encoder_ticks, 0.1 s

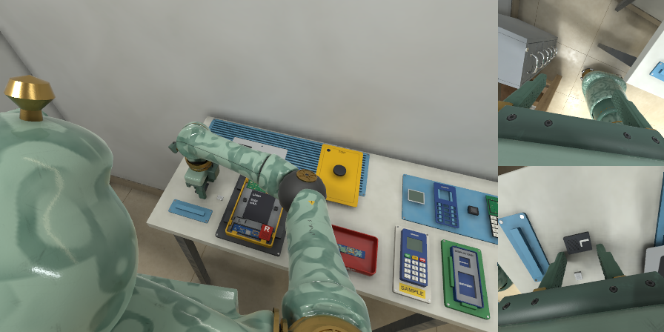R joints 76 1 -86 68 101 -103 19, 496 32 14, -1 0 -100, 99 -17 -1, 51. L joints 98 73 -97 125 118 -102 84, 388 323 132, 0 0 -100, 0 -100 0, 110. Torso joints 314. Base. Camera 64 -167 751, 58 9 -81, 14 -99 -1
2913,2064,1069,2826,3194,876,2266,51,3164,2878,947,3469,3388,889,3003,110,314,0,0,2048

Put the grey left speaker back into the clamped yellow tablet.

2913,2064,1069,2826,3194,876,2267,36,3164,2878,947,3469,3388,889,3003,110,314,0,0,2048
